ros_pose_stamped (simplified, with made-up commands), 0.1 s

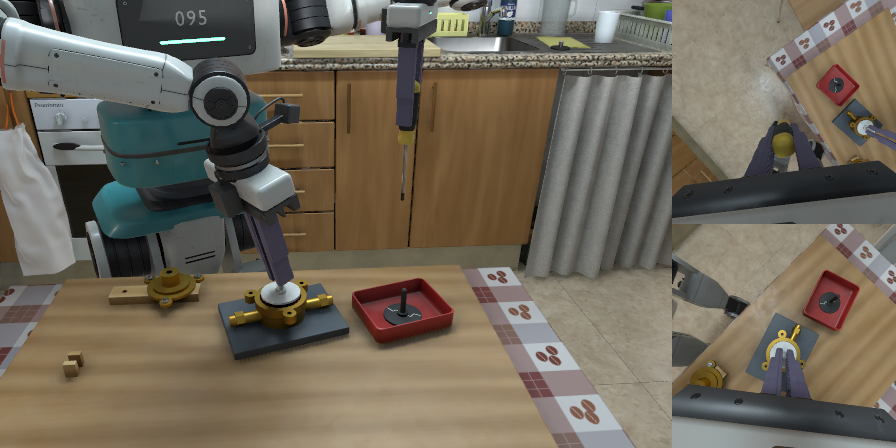R 424 5 97, -4 25 -97, 99 17 0, 7. L 325 278 251, 0 0 -100, 64 -77 0, 28. Base. Camera 1007 -244 484, -77 45 -45, 50 87 0
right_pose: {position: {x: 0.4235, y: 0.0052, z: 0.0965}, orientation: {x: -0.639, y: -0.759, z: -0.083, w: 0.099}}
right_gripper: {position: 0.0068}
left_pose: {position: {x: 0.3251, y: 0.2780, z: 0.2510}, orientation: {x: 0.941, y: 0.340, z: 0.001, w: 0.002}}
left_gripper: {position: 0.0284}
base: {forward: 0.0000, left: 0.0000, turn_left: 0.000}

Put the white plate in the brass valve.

right_pose: {position: {x: 0.4235, y: 0.0042, z: 0.0885}, orientation: {x: -0.639, y: -0.759, z: -0.083, w: 0.099}}
left_pose: {position: {x: 0.3250, y: 0.2780, z: 0.2515}, orientation: {x: 0.941, y: 0.340, z: 0.001, w: 0.002}}
left_gripper: {position: 0.0000}
base: {forward: -0.0002, left: 0.0000, turn_left: 0.000}
